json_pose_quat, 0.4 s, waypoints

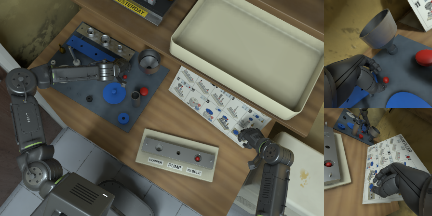R 601 -260 173, 0 0 -100, 51 86 0, 8, tips 12 29 104, 20 50 105, 5 50 105, -8 34 56, -18 32 50. L 581 316 52, 0 0 -100, -99 -13 0, 31, tips 12 -18 104, 20 -61 106, 5 -61 105, -8 -34 55, -18 -33 50. Base. Camera 182 -125 1251, 29 17 -94, 60 -79 5
{"right": {"position": [0.601, -0.260, 0.173], "rotation": [0.001, -0.263, -0.965, -0.002], "gripper": 0.008, "thumb": [0.012, 0.029, 0.104], "index": [0.020, 0.050, 0.105], "middle": [0.005, 0.050, 0.105], "ring": [-0.008, 0.034, 0.056], "little": [-0.018, 0.032, 0.050]}, "left": {"position": [0.581, 0.316, 0.052], "rotation": [0.001, 0.753, -0.658, 0.002], "gripper": 0.031, "thumb": [0.012, -0.018, 0.104], "index": [0.020, -0.061, 0.106], "middle": [0.005, -0.061, 0.105], "ring": [-0.008, -0.034, 0.055], "little": [-0.018, -0.033, 0.050]}, "base": [0.000, 0.000, 0.000]}

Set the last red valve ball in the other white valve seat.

{"right": {"rotation": [0.001, -0.263, -0.965, -0.003], "index": [0.020, 0.049, 0.105], "middle": [0.006, 0.049, 0.105], "ring": [-0.008, 0.035, 0.055], "little": [-0.018, 0.032, 0.051]}, "left": {"position": [0.582, 0.315, 0.024], "rotation": [0.002, 0.753, -0.658, -0.005], "gripper": 0.019, "thumb": [0.012, -0.025, 0.104], "index": [0.020, -0.053, 0.105], "middle": [0.005, -0.053, 0.105]}}
